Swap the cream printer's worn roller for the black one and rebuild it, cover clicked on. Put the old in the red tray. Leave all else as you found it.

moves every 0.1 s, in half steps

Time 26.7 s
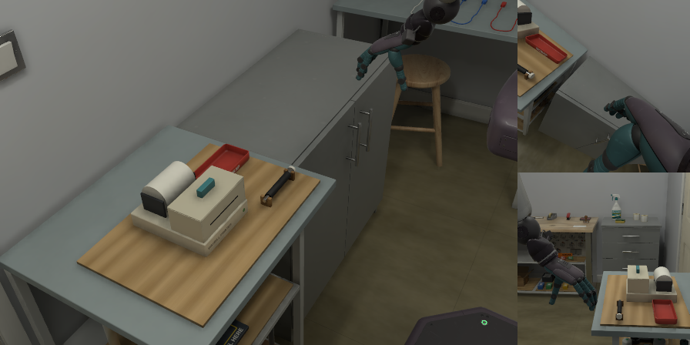C538 R566677554500600500418500558096t515488623i521606624m504606625r487607622l472604602e610542521

R502498499
hold
Ri501500500r500489501l500498501
Ri502500500m501500500r500458494l502476507
Ri502500500m502500500r502437467l506446496
Rm502500500r503449447l507439468
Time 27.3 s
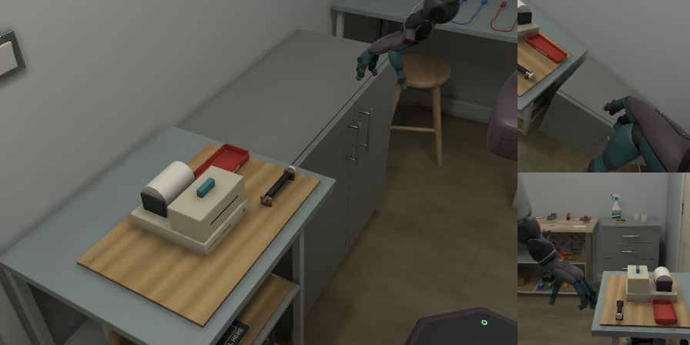C538 R566677554500600500418500558096t515488623i523605624m505606625r488563614l474577609e610542521

Rr502476456l505461455
Rr501496479l501489465
R502500499l500501483
Rt500501500i501499500m500499500r500501495
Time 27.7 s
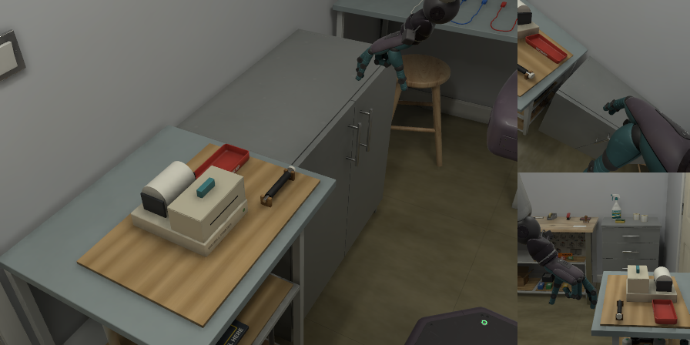C538 R566677554500600500418500558096t515488623i523606624m506606625r490539570l478539563e610542521

R486498487t500512501i500485501m500488500r500501496l501500497
R459496469i500485501
R428494445t500514501i500487500m500488500
R404492429t500512500i500489500m500488500
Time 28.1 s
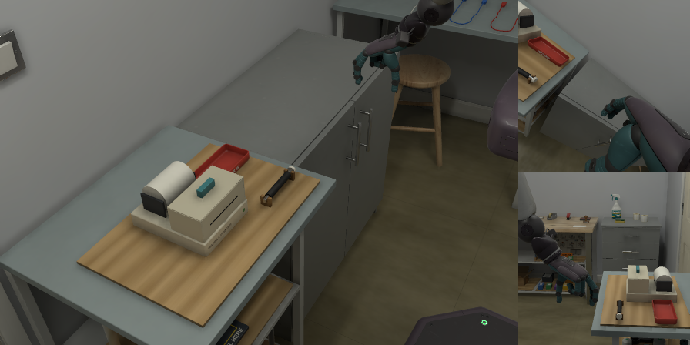C538 R561677550500600500418500558077t515500624i523590625m506594625r490540566l479539560e605542518

R389492418500498500500t500513500i500488500m500488500
R385492414t500513500i500488500m500488500
R384492412t500512500i500489500m500488500
R384494412501498502500t500510500i500495500m500489500
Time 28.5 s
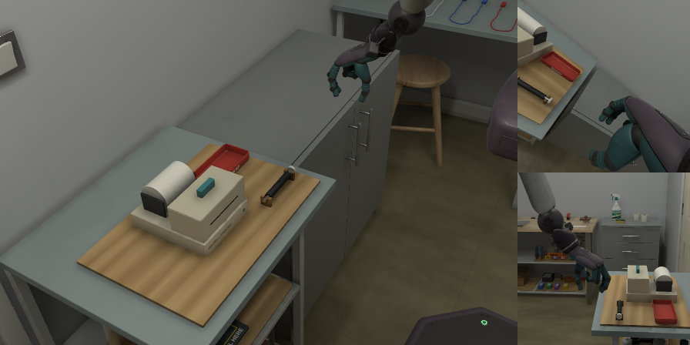C538 R542676536500600500418501557047t515516624i523576625m506579625r490540566l479539560e591542504

R382494413t500502500i500496500m500495500
R382496413500496500500t500502500m500496500
R382496413t500502499i500497499m500498499
R384498412t501515497i500493499m500492498r500500497l500500498
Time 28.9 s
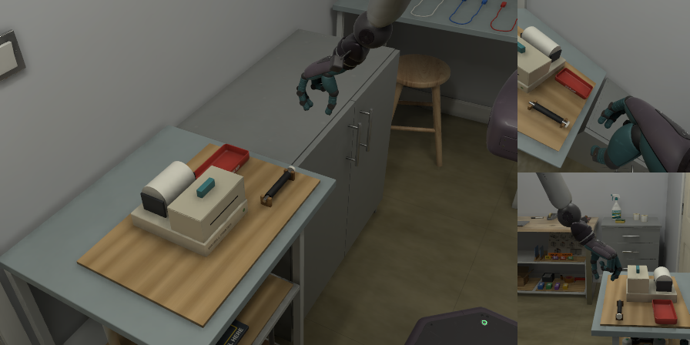C538 R522675522501600500417501556036t515520624i523572625m506572625r490540566l479539560e579545487

R384498412501498502500t500506499i500497500m500497499r500500499l500500499
R385500414t501513497i499494499m500494498r500500498l500500498
R383500415501496502500t499493502i500504501m500504502r500500501l500500501
R383502415m500504502
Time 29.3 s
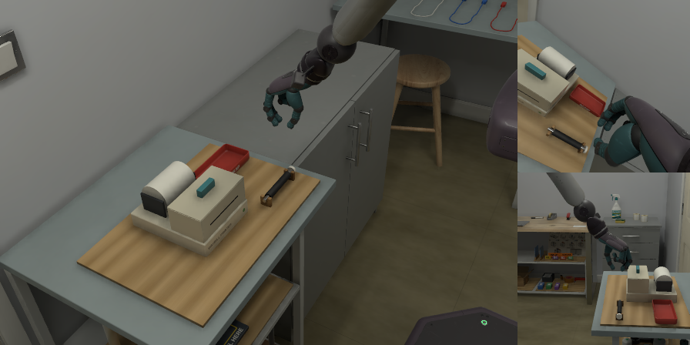C538 R502675508500600500416500555020t516531622i523566625m506567624r490540565l479539558e570552468

R385504414
R385506414500498500500
R385510414
R386516415501498502500
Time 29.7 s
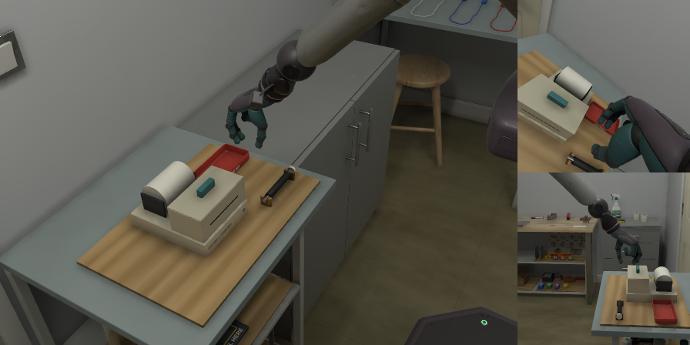C538 R482677494501600500416501554034t514522625i523571626m506571626r490540566l479539559e563564451

R389524418501498502500
R396534422
R416542435
R445550456
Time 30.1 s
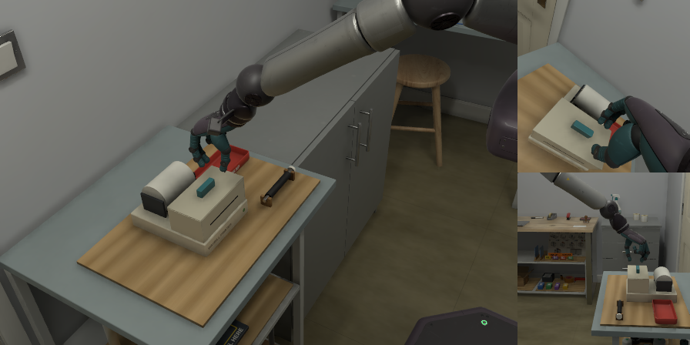C538 R463682481501600500415501553034t514522625i523571626m506571626r490540566l479539559e558581442

R473542478
R489526492
hold
hold
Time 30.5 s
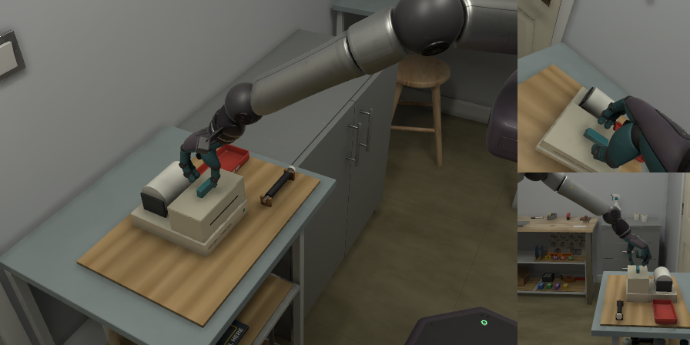C538 R459688478500600500415500553034t514522625i523571626m506571626r490540566l479539559e556588441

hold
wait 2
R505496502
R508496503
hold
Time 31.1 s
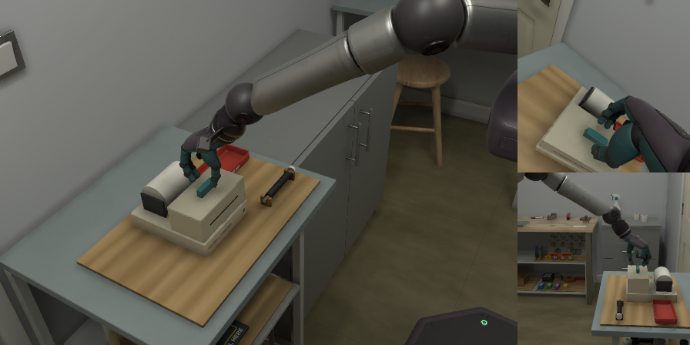C538 R460688478500600500415500553034t514522625i523571626m506571626r490540566l479539559e556588441

hold
hold
R504508503t501507500i500494500m500494500
R505520504
R505530504i500494500m500494500
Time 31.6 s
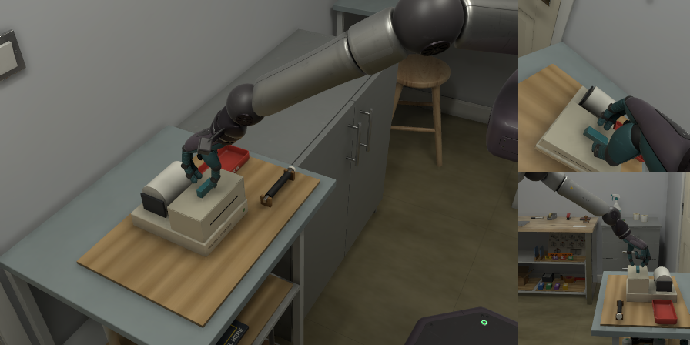C538 R460689478500600500415500553025t515527625i523567626m506567626r490540566l479539559e555589441

R505530504t500505500i500494500m500494500
R504522503t500505500i500494500m500494500
R503512501i500494500m500494500
R503506501t500505500i500494500m500494500
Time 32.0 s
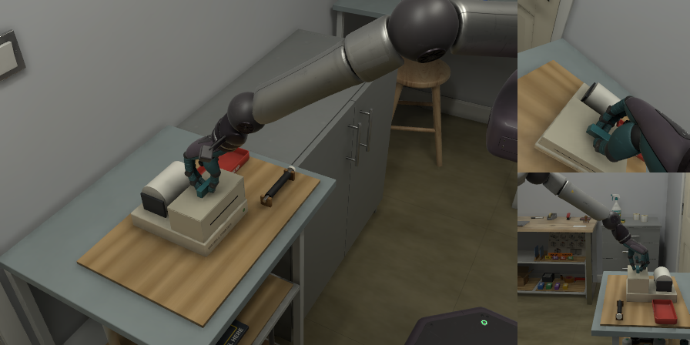C538 R460693479500600500415500553013t516533625i524561626m506561626r490540566l479539559e554592442

R504502500500498500500t499505499i500498499m500499499
Rt500505498i500496498m500496498
Rt501517494i498491497m500491496r500501498l500500498
Rt503526489i497485494m499485493r500500497l501500497
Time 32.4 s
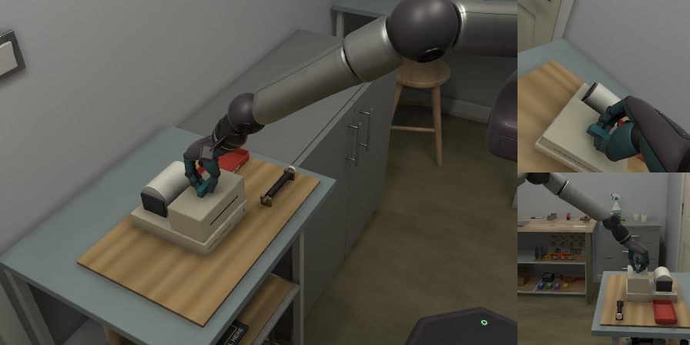C538 R460694479500600500415500552010t515535624i524559626m506559626r490540565l479539559e554592442

R504500500t503530487i497483494m499484492
Ri497483493r500500497l501501497
R504494500r500500497
R504464500l500500498
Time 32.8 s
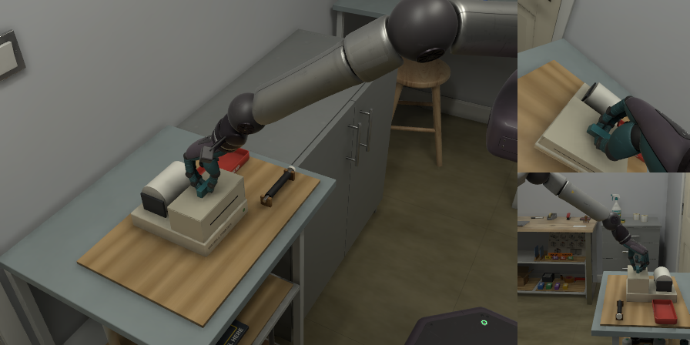C538 R460693479500600500415500552008t515535624i523558626m506559625r490540561l479540555e554592442

R504432500r500500497l500500498
R504430500
R503454501r500501497l500501498
hold
